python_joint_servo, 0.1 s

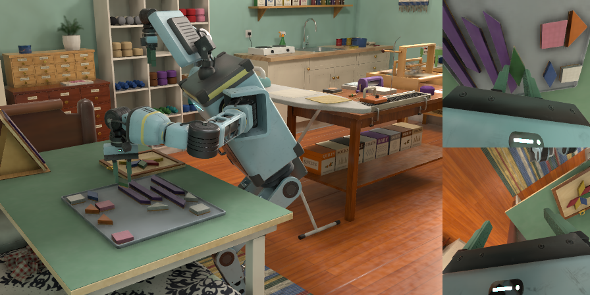R joints 52 128 17 108 140 -110 26, 293 -402 1196, 0 0 -100, 0 100 0, 110. L joints 118 55 -79 103 89 -98 -48, 520 307 893, 1 0 -100, 100 -9 1, 30. Torso joints 338. Base. Camera 646 1889 1455, -28 -92 -28, -96 29 -1
right.servo_j([0.901, 2.235, 0.297, 1.882, 2.437, -1.914, 0.453])
right.gripper.move(0.110)
left.servo_j([2.057, 0.966, -1.384, 1.792, 1.554, -1.705, -0.843])
left.gripper.move(0.030)
torso.move(0.338)
base.move(0.000, 0.000, 0.000)

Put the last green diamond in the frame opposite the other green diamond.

left.servo_j([2.063, 0.870, -1.364, 1.875, 1.573, -1.735, -0.716])
left.gripper.move(0.026)
